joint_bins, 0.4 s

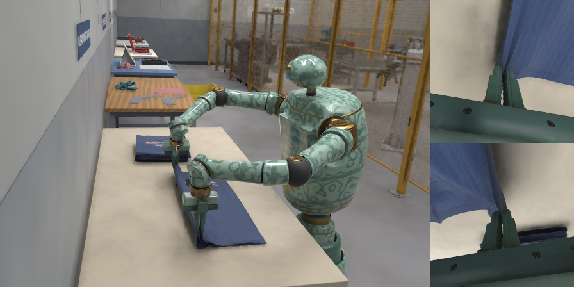R joints 107 31 -117 77 -129 104 -75, 582 -307 73, -2 -42 -91, 100 -3 -1, 5. L joints 89 40 -83 70 115 -105 -29, 601 304 67, -1 0 -100, -100 3 1, 5. Torso joints 269. Base. Camera 889 1484 741, -25 -92 -30, -97 25 5

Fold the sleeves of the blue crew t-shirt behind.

111 109 130 83 134 116 111 5 121 105 132 83 117 138 101 7 128 128 128 128
